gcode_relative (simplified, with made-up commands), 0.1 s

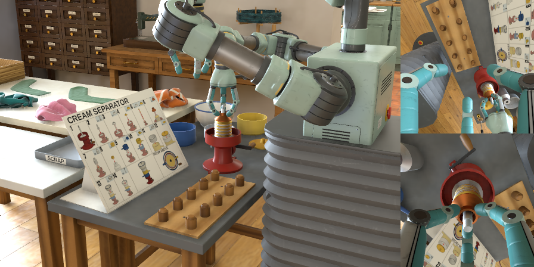R 468 -151 191, 0 0 -100, -42 91 0, 26, tips 0 -21 146, 19 11 146, -18 11 146. L 437 109 382, 0 0 -100, 98 19 0, 67, tips 0 42 146, 36 -21 146, -36 -21 147. Base. Camera -263 1374 675, 45 -84 -32, -88 -47 0

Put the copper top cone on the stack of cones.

T1 G91 G1 X0.0 Y0.0 Z0.0 A0.0 B0.0 C0.0 S11.3
T2 G91 G1 X0.0 Y0.0 Z0.0 A0.0 B0.0 C0.0 S67.7
